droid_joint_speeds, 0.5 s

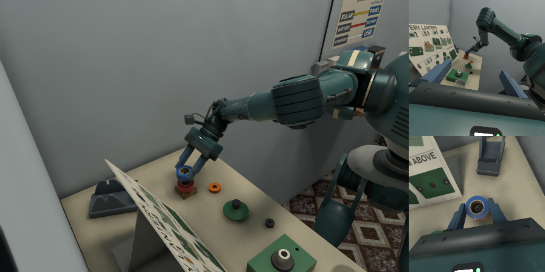R joints 104 3 115 124 137 79 -121, 352 -542 85, 65 -25 -72, -36 -93 0, 49. L joints 48 32 -31 94 129 -76 126, 441 48 273, -25 -97 -7, -97 24 7, 110. Torso joints 361. Base. Camera 835 -157 607, -70 -46 -55, -55 84 -1

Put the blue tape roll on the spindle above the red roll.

[-0.08, 0.05, 0.12, -0.05, 0.12, -0.02, -0.07, 0.65, 0.00, 0.00, 0.00, 0.00, 0.00, 0.00, 0.00, 0.00, -0.001, 0.000, 0.000, 0.000]
